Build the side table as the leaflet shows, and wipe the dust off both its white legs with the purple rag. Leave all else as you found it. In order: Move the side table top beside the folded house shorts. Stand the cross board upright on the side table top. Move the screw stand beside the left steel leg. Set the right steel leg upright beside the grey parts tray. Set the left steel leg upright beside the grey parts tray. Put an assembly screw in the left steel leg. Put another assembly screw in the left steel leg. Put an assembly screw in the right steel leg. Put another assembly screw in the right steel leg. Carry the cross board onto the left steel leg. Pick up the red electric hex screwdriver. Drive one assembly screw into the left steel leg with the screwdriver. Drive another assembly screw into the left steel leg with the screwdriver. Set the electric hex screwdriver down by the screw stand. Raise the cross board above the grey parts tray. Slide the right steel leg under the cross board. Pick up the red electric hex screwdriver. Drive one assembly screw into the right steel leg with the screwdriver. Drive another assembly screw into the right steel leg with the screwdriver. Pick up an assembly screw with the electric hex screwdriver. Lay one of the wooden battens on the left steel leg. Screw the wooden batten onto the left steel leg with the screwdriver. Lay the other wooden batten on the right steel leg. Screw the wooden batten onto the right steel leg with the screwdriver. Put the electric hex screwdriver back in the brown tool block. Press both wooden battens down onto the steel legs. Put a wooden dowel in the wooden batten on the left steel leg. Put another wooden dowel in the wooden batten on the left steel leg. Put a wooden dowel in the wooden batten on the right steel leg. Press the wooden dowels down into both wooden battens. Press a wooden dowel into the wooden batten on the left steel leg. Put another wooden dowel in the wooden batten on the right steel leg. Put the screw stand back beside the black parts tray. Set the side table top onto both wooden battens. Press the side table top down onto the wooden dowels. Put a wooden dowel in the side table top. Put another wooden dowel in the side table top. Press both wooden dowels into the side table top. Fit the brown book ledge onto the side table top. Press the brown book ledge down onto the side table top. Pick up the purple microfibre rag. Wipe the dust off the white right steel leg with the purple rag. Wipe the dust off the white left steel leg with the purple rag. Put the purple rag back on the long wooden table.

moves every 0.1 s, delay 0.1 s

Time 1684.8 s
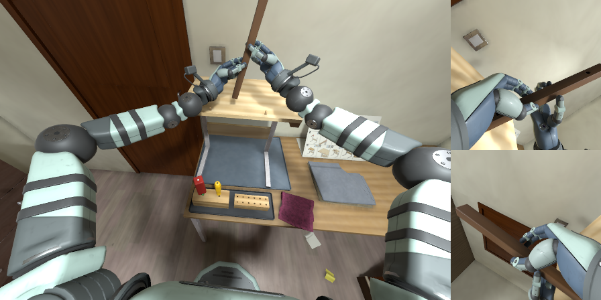C548 R518530375415448506508499600029t513517605i520558606m505559606r491534556e596559290 L515543376592461501501498400015t513477604i519449605m505449605r491464546e418559305 E506548

Rt500505500i500494500m500494500
Rt500505500i500494500m500494500
Rt499500500i500494500m500494500
Rt500499500i500499500
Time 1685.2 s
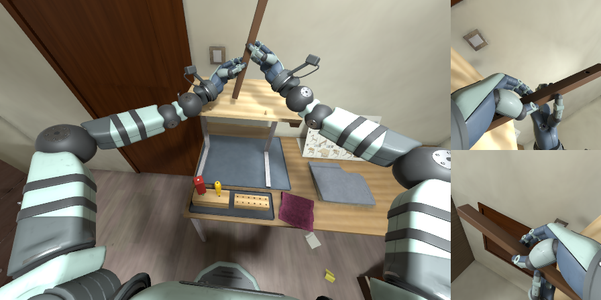C548 R518530375415448506508499600020t513520605i520553606m505553606r491534556e596559290 L514543376592461501501498400015t513477604i519449605m505449605r491464546e418559305 E506548

Rt502522493i498490496m500491495r500500498
Rt505541481i497482491m499484490
Rt508550468i496475486m499478485r500500497
Lt503461479i497519492m499517491
